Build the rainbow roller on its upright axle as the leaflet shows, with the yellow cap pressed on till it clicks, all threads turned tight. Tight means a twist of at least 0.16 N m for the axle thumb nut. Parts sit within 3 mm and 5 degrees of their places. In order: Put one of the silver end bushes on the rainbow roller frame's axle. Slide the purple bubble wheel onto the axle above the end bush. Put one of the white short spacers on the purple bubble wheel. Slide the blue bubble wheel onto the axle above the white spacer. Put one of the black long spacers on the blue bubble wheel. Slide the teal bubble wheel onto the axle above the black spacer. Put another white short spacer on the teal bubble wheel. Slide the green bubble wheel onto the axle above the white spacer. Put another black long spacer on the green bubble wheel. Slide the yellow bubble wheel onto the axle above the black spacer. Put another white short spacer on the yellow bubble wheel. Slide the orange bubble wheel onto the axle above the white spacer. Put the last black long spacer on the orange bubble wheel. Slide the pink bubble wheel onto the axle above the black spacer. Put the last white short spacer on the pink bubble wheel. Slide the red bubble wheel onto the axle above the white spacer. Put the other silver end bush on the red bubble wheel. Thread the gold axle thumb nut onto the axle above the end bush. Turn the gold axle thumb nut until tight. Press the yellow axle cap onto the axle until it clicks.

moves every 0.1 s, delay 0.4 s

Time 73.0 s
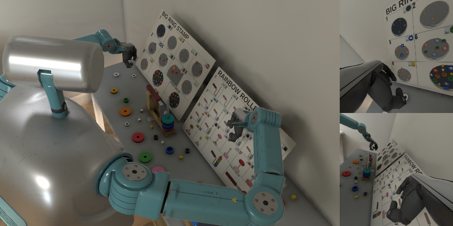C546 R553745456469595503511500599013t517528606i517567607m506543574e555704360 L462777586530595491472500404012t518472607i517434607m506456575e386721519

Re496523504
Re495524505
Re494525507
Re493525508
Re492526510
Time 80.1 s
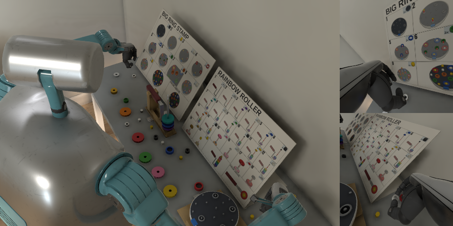C546 R578772409474595515549500587006t518532606i519561608m506544568e523751345 L462777586530595491472500404012t518472607i517434607m506456575e386721519

R467486540500493501500i500496498
R468488543500493501500
R468490543501494501500e507504530
R468490543501494501500e505504533
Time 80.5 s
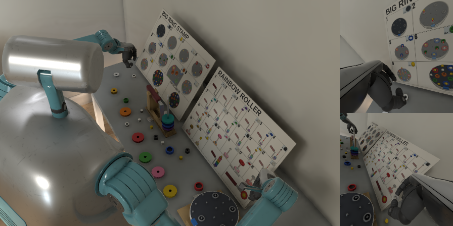C546 R564759415473595512540500592006t518532606i518560608m506544568e524750345 L462777586530595492472500404012t518472607i517434607m506456575e386721519

R469489543501494500500e505502535
R469489543501494500500
R468490543500494500500
R468490544500494500500
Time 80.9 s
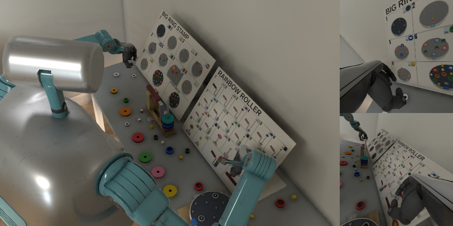C546 R550755433471595509531501595005t518532607i518560608m506544567e528751357 L462777586530595491472500404012t518472607i517434607m506456575e386721519

R469490544501494501500
R469489543501494501500
R468489542501494500500
R468490543501494500500e491492543
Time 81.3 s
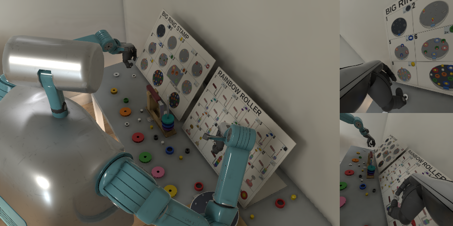C546 R537750452470595506523501597005t518532607i518560608m506544567e530750374 L462777586530595492472500404012t518472607i517434607m506456575e386721519

R468490543501494500500e488491543
R468491543500494500500e493485538
R468494543500494500500e502478530
R469497543501495500500e506475525
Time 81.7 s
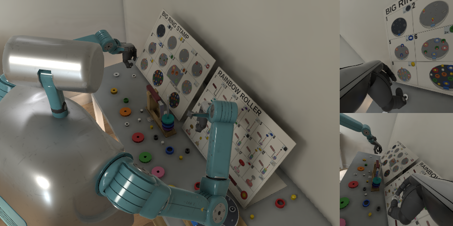C546 R525746469469595504514500599005t518532607i518560608m506544567e529748387 L462777586530595492472500404012t518472607i517434607m506456575e386721519

R471501539501497500500e504477522
R475504534501498500500e501480520
R482504525e497488515
R490503515501499501500
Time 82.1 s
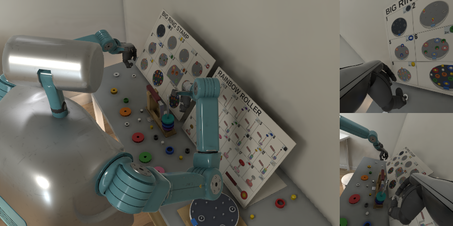C546 R511743488469595501505501600005t518532607i518560608m506544567e527741404 L462777586530595492472500404012t518472607i517434607m506456575e386721519

R495501507t501502499
Ri501497499
Rm500500501
hold
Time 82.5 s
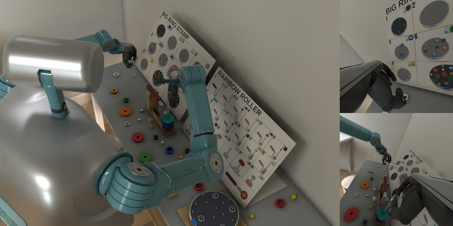C546 R501744502469595500502501600005t518532607i518560608m506544567e527732414 L462777586530595491472500404012t518472607i517434607m506456575e386721519

R501501500
R501503500
R502506500
R501508500
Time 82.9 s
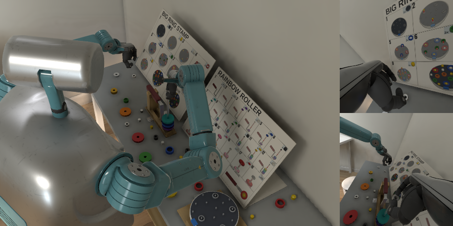C546 R501744502469595500502500600005t519532606i518560608m506544567e527732415 L462777586530595491472500404012t518472607i517434607m506456575e386721519

R500511500
R500521500
R500530500
R500536500
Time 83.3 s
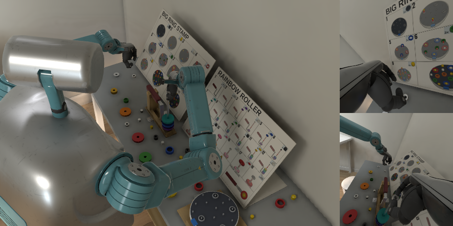C546 R502746502469595500502500600005t519532606i519560609m506544568e527733414 L462777586530595491472500404012t518472607i517434607m506456575e386721519

R501538500
R501539499
R500538499
R500532500
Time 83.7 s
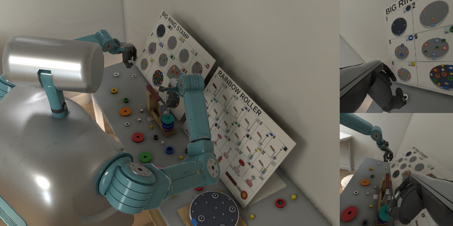C546 R501756502469595500501500600005t519532606i519560609m506544568e525737412 L462777586530595491472500404012t518472607i517434607m506456575e386721519

R500523500t499501499i500498498
R500513500t500501500i500499500
Rt500499500i500501500
R500501500t500498500i500501500
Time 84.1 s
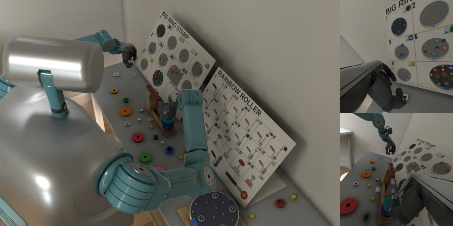C546 R502772502469595500501500600005t519532606i519560609m506544568e522743408 L462777586530595491472500404012t518472607i517434607m506456575e386721519

Rt500497500i500502500
Rt500497500i500503500
Rt499495501i499507500m500500501
Rt499496500i499507500m500500504
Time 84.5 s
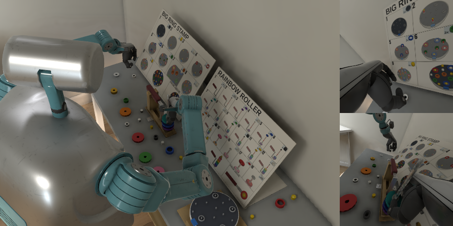C546 R502777502469595500501500600007t519531607i518561609m506544568e521745407 L462777586530595492472500404012t518472607i517434607m506456575e386721519

Ri499506499m500499505
hold
R501500500t499500500i499501499m500500503
R504493500t499501500
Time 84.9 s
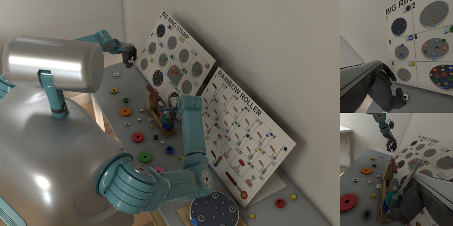C546 R502777502469595500502500600014t518526607i518567608m506544569e521745407 L462777586530595491472500404012t518472607i517434607m506456575e386721519

R510484500t500502499i500498499
R519474498t499500500i500499500
R526466496t499494501i499505501
R519460488t499489502i499509502
